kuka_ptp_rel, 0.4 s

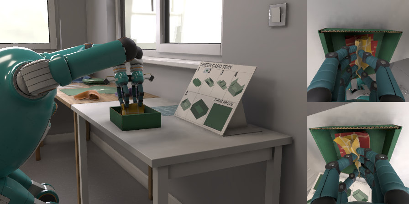R joints 140 26 -87 83 101 -100 -4, 486 48 84, 8 -29 -95, 2 96 -29, 0, tips 0 -10 146, 12 4 146, -12 5 147. L joints 129 59 -83 94 -69 73 -30, 549 47 85, -2 -29 -96, -3 -96 30, 0, tips 0 9 146, 12 -9 147, -12 -7 147. Torso joints 272. Base. Camera 19 -1465 365, 36 92 -17, 93 -37 -1

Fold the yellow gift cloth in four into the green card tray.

R: PTP_REL {A1 -1.65, A2 0.05, A3 0.09, A4 0.88, A5 -1.40, A6 2.36, A7 0.80}
L: PTP_REL {A1 -0.61, A2 -0.43, A3 -1.13, A4 0.30, A5 -1.65, A6 0.14, A7 0.50}
